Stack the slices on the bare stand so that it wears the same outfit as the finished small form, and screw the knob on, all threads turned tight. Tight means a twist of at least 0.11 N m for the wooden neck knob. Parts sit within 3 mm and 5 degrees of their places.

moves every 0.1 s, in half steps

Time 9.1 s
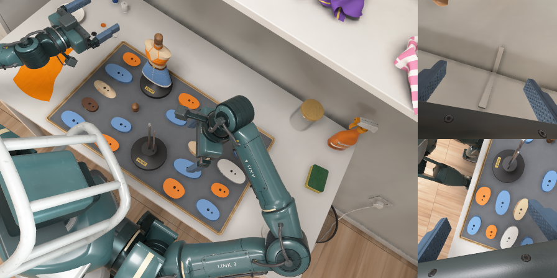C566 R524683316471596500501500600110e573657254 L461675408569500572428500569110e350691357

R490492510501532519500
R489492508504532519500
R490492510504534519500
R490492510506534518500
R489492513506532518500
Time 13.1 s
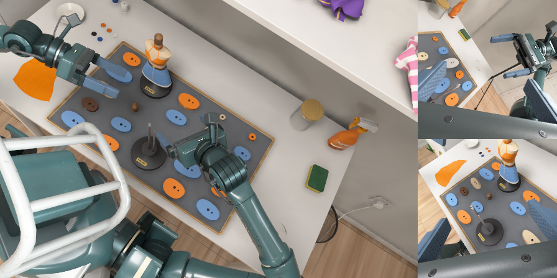C566 R517675327461561569587500549110e577668230 L479665346592534478498449414110e357669358

L471550528572510531500e502474489
L472536530558506529500e502474489
L476524528545504524500e501480492
L484516522532502516500e500486493
L489508513516502508500
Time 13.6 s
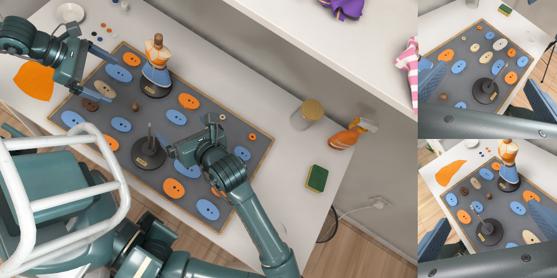C566 R517675327461561569587500549110e577668230 L473674353580560498499498400110e357663356

L496502505505500504500
hold
L502500499
hold
R504506499500500500464
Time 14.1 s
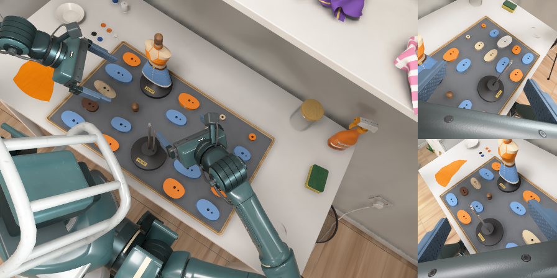C566 R517675327461561569587500549109e577668230 L472675354579562499499500400110e357663355

R522528499500496500500
R539554499500492500500
R553574498500488500500
R560582498499488498500
R563586498497488500500
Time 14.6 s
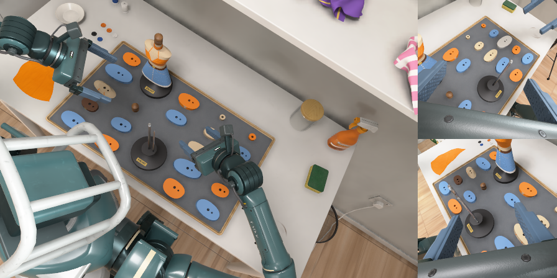C566 R529692327456562565582500557074e578679224 L472675354579562499499500400110e357663355

R563586498499486498500
R562586497499486498500
R562584497499486498500
R562584500499488498500
R562586500499488498500e498506501
